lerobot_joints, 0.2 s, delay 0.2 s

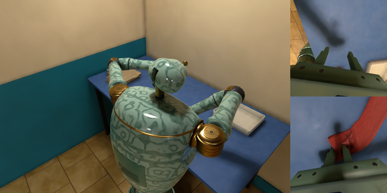R joints 106 1 -130 116 100 -78 113, 334 -66 818, 12 -24 -96, 42 -87 27, 24. L joints 104 56 -92 123 124 -105 -19, 425 222 1002, 8 -5 -100, 87 -49 9, 60. Torso joints 305. Base. Camera -451 -370 1778, 61 52 -61, 63 -78 -4
{"right_j1.pos": 105.8, "right_j2.pos": 0.6, "right_j3.pos": -130.5, "right_j4.pos": 116.2, "right_j5.pos": 100.1, "right_j6.pos": -78.3, "right_j7.pos": 113.2, "right_grip.pos": 21, "left_j1.pos": 104.3, "left_j2.pos": 56.2, "left_j3.pos": -91.8, "left_j4.pos": 123.3, "left_j5.pos": 124.3, "left_j6.pos": -104.8, "left_j7.pos": -19.2, "left_grip.pos": 54, "t1.pos": 305.2, "forward.pos": 0.0, "left.pos": 0.0, "turn_left.pos": 0.0}

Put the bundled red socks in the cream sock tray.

{"right_j1.pos": 106.3, "right_j2.pos": -2.7, "right_j3.pos": -131.7, "right_j4.pos": 114.7, "right_j5.pos": 102.4, "right_j6.pos": -80.4, "right_j7.pos": 115.0, "right_grip.pos": 16, "left_j1.pos": 104.3, "left_j2.pos": 56.2, "left_j3.pos": -91.8, "left_j4.pos": 123.3, "left_j5.pos": 124.4, "left_j6.pos": -104.8, "left_j7.pos": -19.2, "left_grip.pos": 54, "t1.pos": 305.1, "forward.pos": 0.0, "left.pos": 0.0, "turn_left.pos": 0.0}
